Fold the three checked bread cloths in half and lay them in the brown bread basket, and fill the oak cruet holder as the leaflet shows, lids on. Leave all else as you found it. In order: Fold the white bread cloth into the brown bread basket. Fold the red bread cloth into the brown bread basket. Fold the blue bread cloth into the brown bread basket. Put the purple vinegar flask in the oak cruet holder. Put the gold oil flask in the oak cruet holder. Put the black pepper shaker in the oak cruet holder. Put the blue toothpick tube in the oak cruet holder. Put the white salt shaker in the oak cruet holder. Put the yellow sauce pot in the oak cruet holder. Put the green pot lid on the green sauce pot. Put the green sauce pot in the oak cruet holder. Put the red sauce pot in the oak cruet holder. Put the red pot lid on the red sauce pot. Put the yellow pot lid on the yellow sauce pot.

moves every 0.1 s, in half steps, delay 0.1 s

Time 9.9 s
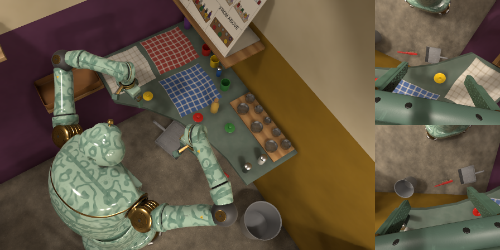C566 R512813359500600499428501569110e536774292 L443814426499600500428500570110e376773449

hold
R502500500500502500500 L505500497500502500500
R504502501500508500495 L511502494500508500495
R510504503500514500500 L520504489500514500500
R516506504500520500495 L529506484500520500494
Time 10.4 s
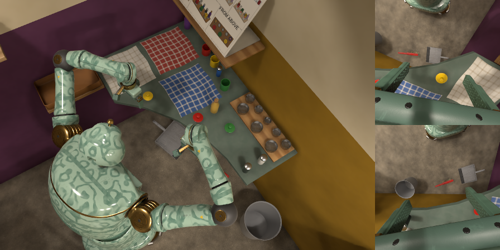C566 R513814359500600499431501572105e536774292 L445815426499600500431500572105e378773449

R519508507500524500500 L539508482500524500500
R523510508500530500494 L548510477500530500495
R525512508500534500500 L551510473500534498500
R525512508500534500495 L553510472500534498495
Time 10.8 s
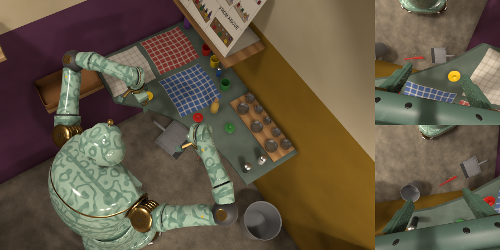C566 R517816361500600499446501584094e537775293 L454817421499600500446499584094e387774449

R525512510502534500500 L553510474500534500500
R525512510502534500495 L553512474500534500495
R525512510500534498500 L553512474500534498500
R525510510500534498494 L553512474500534498494
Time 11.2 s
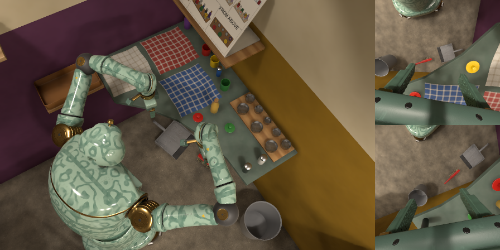C566 R523819363499600500469500595084e538778293 L465819416499600500469500595084e400776448

R525510510500534500500e502504500 L551510473500534498500e561526487
R527512508500534500495e503508505 L553510474500534498495
R525512510500534500500 L553512474500534500500
R525512510500534500495 L553512474500534500495
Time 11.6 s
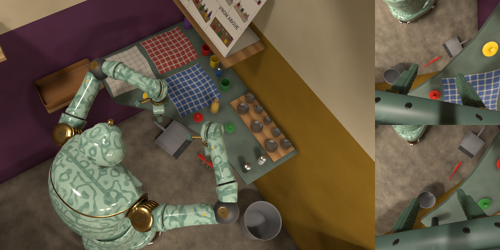C566 R529821365500600499494501600073e539779294 L477822410499600500494500600073e413781445

R525510510502534498500 L553510474500534498500
R525510508502534498495 L551510473500534498495
R525510508500534500500 L551512473500534498500
R525512510500534500494 L553512474500534498494
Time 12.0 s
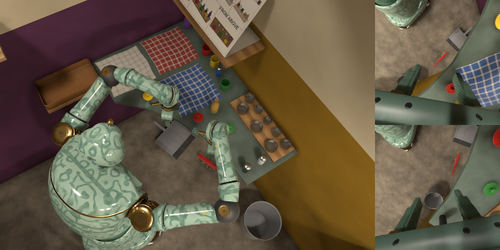C566 R534824368500600500520500598063e540781295 L488824405499600500520500598063e425785439

R525512510500534500500 L552512476500534498500
R525512510500534500497 L550510475500534500497
R523510508500530500500 L546510477500530500500e544528462
R519508507500526498500 L540510480500526498500
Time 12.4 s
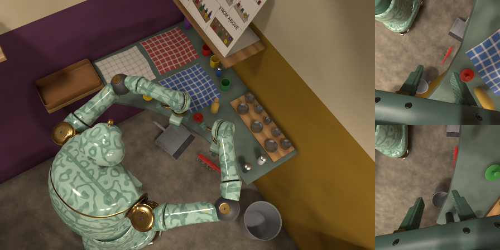C566 R540827370499600500543501590054e540783297 L499827399499600500544500590054e435790431

R513506506500520498500 L531508484500520498500
R510504503502516498500 L522502487500514498500
R506502501502510500500 L513500492500508498500
R502500500500504500497 L505500497500504500497
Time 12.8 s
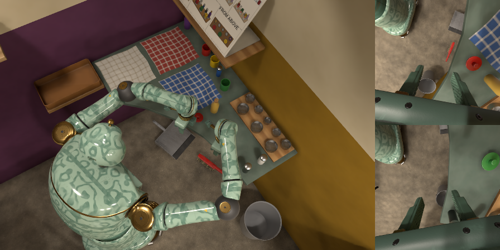C566 R543828371500600500555500584054e541785299 L505828397500600500555500584054e442794425

R498498502500500500497 L500500500500502500497
R498498500
hold
L498498498
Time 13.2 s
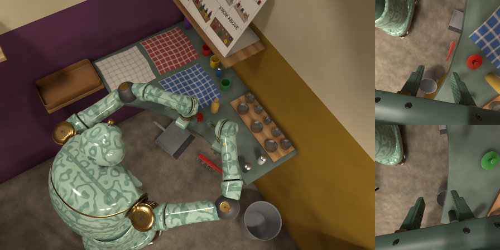C566 R543828371500600500556500583051e541785299 L506828396500600500556500583051e442794424

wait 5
R498496500
hold
hold
hold
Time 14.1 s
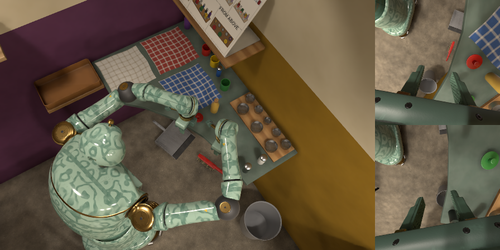C566 R543828371500600500556500583051e541785299 L506828396500600500556500583051e442794424

B501500502
B503499508
L498498500 B505498516
B508497524
B511496532
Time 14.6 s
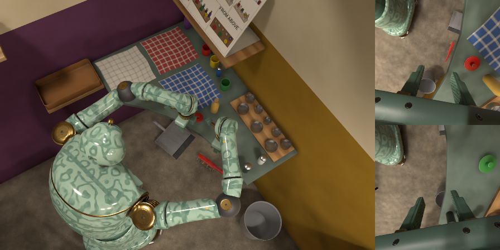C566 R543828375500600500554500584051e542785302 L505828399500600500555500584051e441794425

B514495538
B516495544
B518494549
B519494553
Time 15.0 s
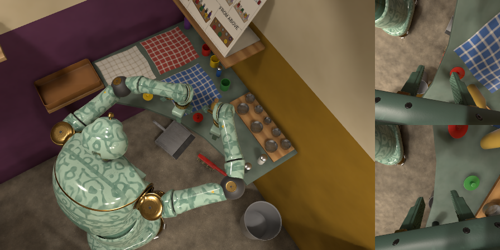C566 R541828392500600500545500589051e548785320 L500828412500600500545500589051e434794432

B520494555
B520494556
R498498498 B520493557
B519493556
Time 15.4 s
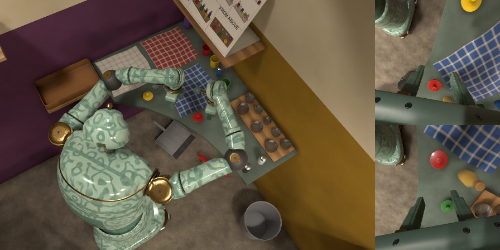C566 R534828418500600500530500595051e553785348 L491828431500600500530500595051e422794440

B519494553
B518495549
B516495545
B514495540
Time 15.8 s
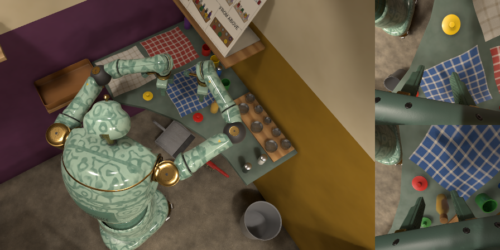C566 R524828442500600500515500599051e553785376 L479828448500600500515500599051e410794446

B512496533
B509497526
B506498518
B503499509
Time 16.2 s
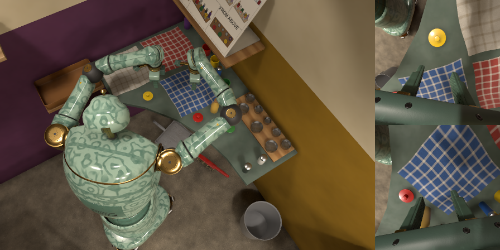C566 R515828456500600500504500600051e551785393 L470828458500600500505500600051e401794448

hold
B500499501
B501499503
B502499505
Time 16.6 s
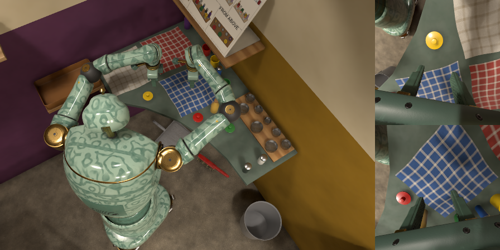C566 R513828458500600500503500600051e551785396 L468828459500600500503500600051e400794449

B502500506
B503499508
B503499509
B504499510
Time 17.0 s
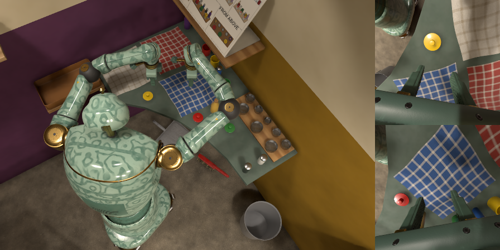C566 R512828461500600500501500600051e550785399 L467828461500600500501500600051e398794449

B504499511
B504498513
B505498514
B505498515
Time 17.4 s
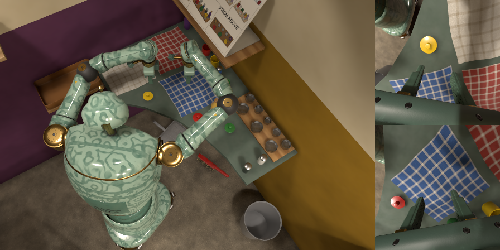C566 R508828465500600500498500600051e549785405 L463828464500600500498500600051e395794450

B506498516
B506498517
B506498517
B506498517
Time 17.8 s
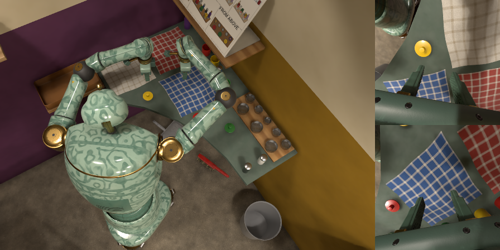C566 R504828470500600500493500600051e547785413 L459828467500600500494500600051e391794450

B506497517
B506497518
B506498518
B507498518
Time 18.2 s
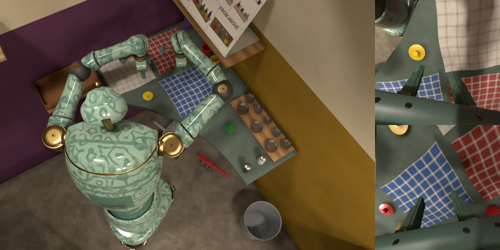C566 R498828477500600500488500599051e544785421 L453828472500600500488500599051e387794451

B507498518
B506498518
B506498517
B506498516
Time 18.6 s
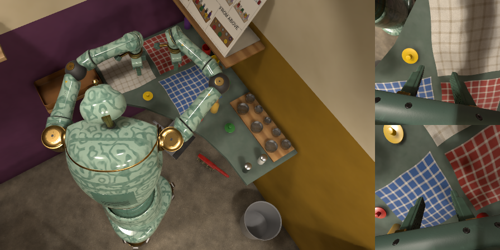C566 R492828484500600500482500598051e541785430 L447828476500600500483500598051e382794451

B505498515
B505498515
B505498514
B504498513
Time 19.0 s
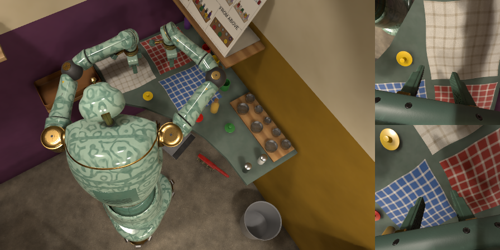C566 R486828489500600500478500598051e537785438 L442828478500600500478500598051e378794451

B504498511
B504499510
B503499509
B502499507
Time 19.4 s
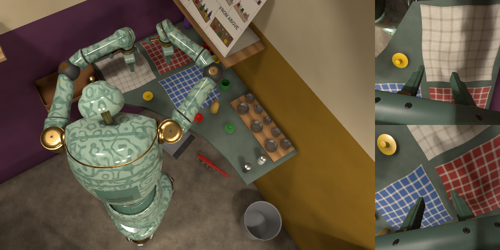C566 R482828492500600500475500597051e535785443 L438828481500600500475500597051e375794451

B502499506
B502500504
B501500503
hold
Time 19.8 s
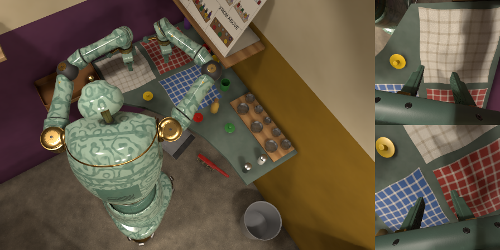C566 R479828494500600500473500596051e533785446 L436828482500600500473500596051e374794451

hold
hold
hold
hold
hold
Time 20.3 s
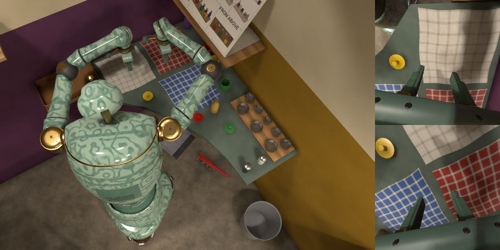C566 R479828494500600500473500596051e533785446 L436828482500600500473500596051e374794451

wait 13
R491504503500498500500 L492504499500498500500
R481510505500496500500 L484510500500496500500
R470516510500494500500 L473518502500494500500
R461522514500492500500 L467522503500492500500
R451528519500490500500 L459528504500490500500
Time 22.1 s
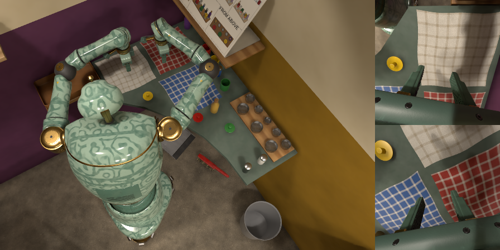C566 R475830495500600500470500595051e531785448 L433830482500600500470500595051e370796451

R442534521500488500500 L451534505500488500500
R438536523500488500500 L446536506500486500500
R438536523502488500500 L446538506500486500500
R440536523502486500500 L449536504500488500500
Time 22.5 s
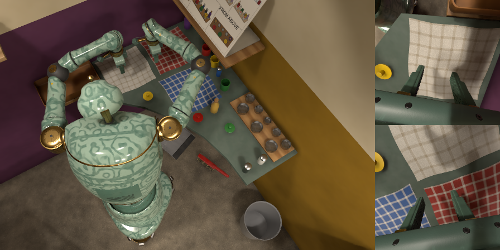C566 R464837500500600499462501593051e521788455 L423837483500600500462500593051e360801452

R440536521502486500500 L451536505500488502500e458532494
R447530518500488500500 L455530505500488502500
R457524518500492500500 L463526502500490500500
R468518511502494500500 L471520502500494500500
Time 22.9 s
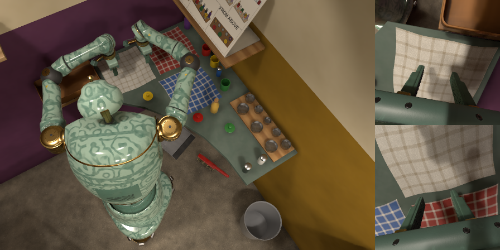C566 R451845505500600499453500588051e509792460 L412845485500600500454500589051e351807450

R476512509502494500500 L482512501500496500500
R489506504 L490506500
hold
hold
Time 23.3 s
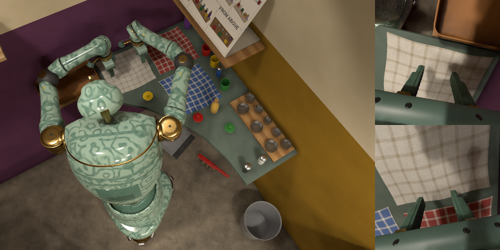C566 R446848507500600500450500587051e504793462 L408848485500600500451500587051e347809450

hold
hold
R498504498 L500502498
R498508498 L498508498
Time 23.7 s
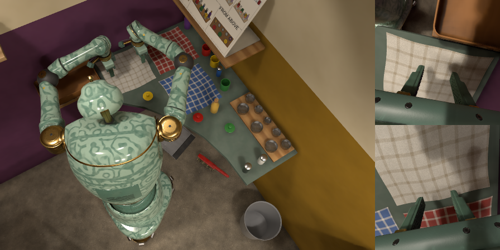C566 R446848507500600500450500587051e504794462 L408848485500600500451500587051e347809450

R500510498 L498512500
R500510500 L498510500
R500510500 L500510500
R498510500 L498510500
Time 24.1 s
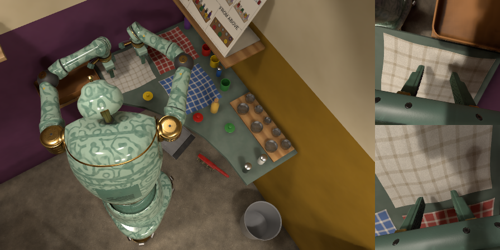C566 R446851507500600500450500587051e504795462 L408851485500600500451500587051e347811449

R498510498 L498510500
R498510498 L498510500
R500510500 L498510500
R500510500502502500500 L498510500
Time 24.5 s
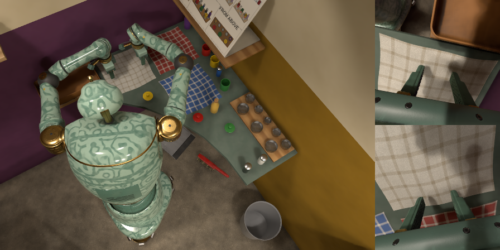C566 R445853507500600500450500587051e504796462 L407853486500600500451500587051e346813449

R500510500 L500510500
R500510498 L500510498500498502500
R498512498 L500510498
R498512498 L498510500500500500500
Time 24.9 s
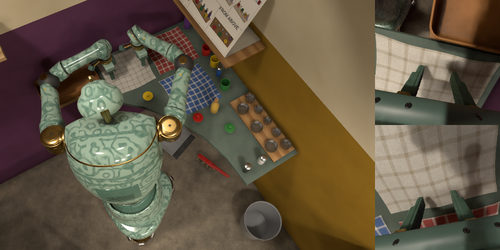C566 R446856507500600501451499587051e504798463 L407856486499600500450500587051e346814449

R500510500 L498510500
R500508500 L500510500
R500510498 L500512498
R500510498 L500512498
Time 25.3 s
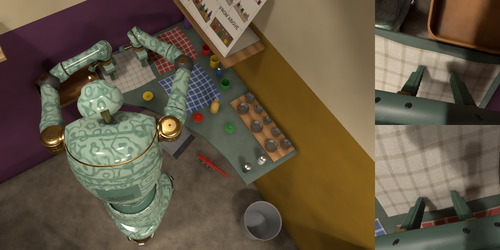C566 R445858507500600501451499587051e504799463 L407858486500600500450500587051e346816449

R500510498 L500510498
R500510500 L500508498
R500512498 L500510498
R500498498 L500498498
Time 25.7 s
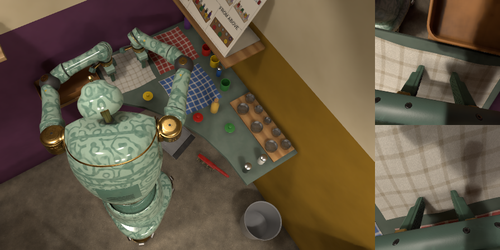C566 R445861507500600500451499587051e504800463 L407860486500600500450500587051e346818449

R500492500
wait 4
L500500500
R500500498
R500504498 L500504500
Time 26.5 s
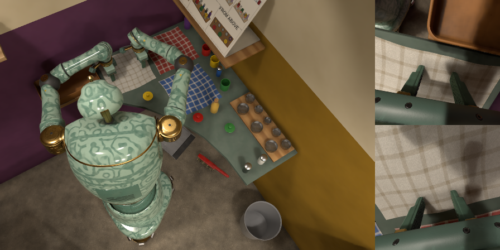C566 R445860507500600501451499587051e504800463 L407860486500600500450500587051e346818449

R500506500
R500506500
R500506500
R500506500 L500506500
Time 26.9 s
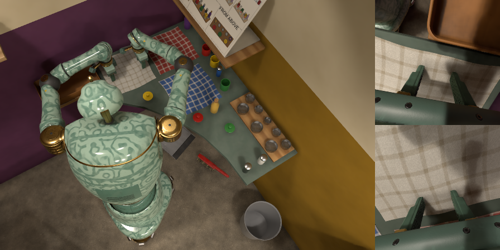C566 R445861507500600501451499587051e504801463 L407860486500600500450500587051e346818449

hold
R500506500500500500497 L500506500500500500496
hold
L500504500
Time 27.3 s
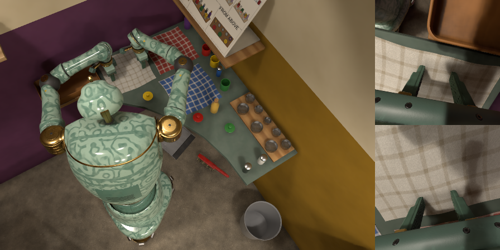C566 R445861507500600500451500587049e504801463 L407860486500600500450500587048e346818449

hold
R500506502502500500495 L500506500500500500496
R500504502
R500504502500500500495 L498504500500500500495
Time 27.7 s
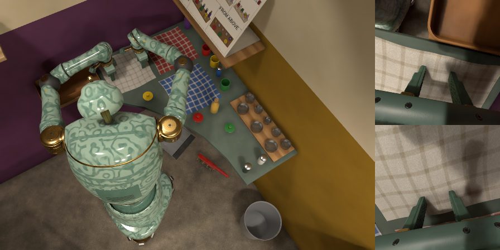C566 R445861507500600500451500587044e504801463 L407860486500600500450500587044e346818449

hold
R500506502502500502496 L500506500500500502496
hold
R500504500500500500495 L498506500500500500495
